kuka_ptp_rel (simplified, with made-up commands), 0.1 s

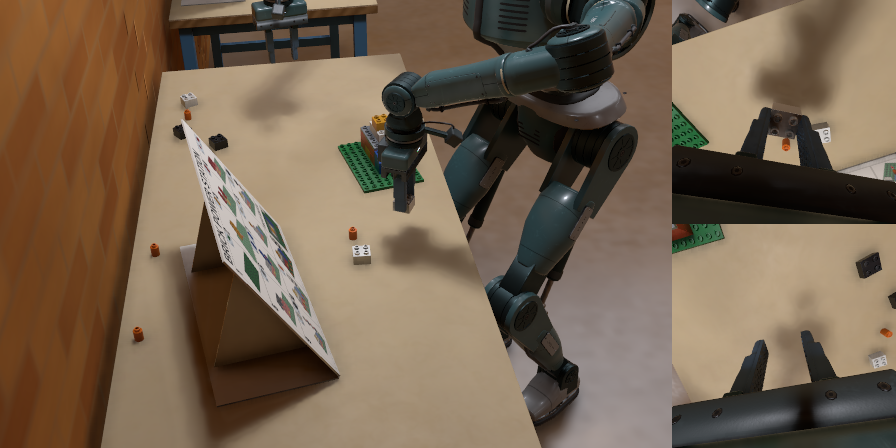R joints 105 82 -104 116 -88 90 -37, 372 -380 171, 0 0 -100, 95 -32 0, 39. L joints 102 33 -117 103 -85 68 8, 445 136 93, 0 0 -100, 85 53 0, 30. Torso joints 333. Base. Camera 1271 1176 977, -45 -69 -58, -82 57 -4

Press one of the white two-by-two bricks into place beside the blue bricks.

R: PTP_REL {A1 -0.07, A2 -0.02, A3 -0.05, A4 0.02, A5 -0.07, A6 -0.10, A7 0.04}
L: PTP_REL {A1 0.15, A2 -2.18, A3 0.15, A4 1.90, A5 0.05, A6 -0.32, A7 -1.53}
L: GRIP(22.4)
